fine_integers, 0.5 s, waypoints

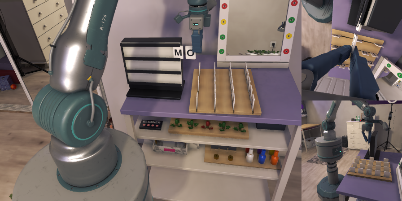R 613 -1 212, -1 0 -100, 93 37 -1, 3. Camera -179 -437 638, 60 54 -58, 61 -79 -11
61263,-105,21249,-17500,-25943,47,270

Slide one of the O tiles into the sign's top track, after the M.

60825,907,21326,-17639,-25901,-54,0
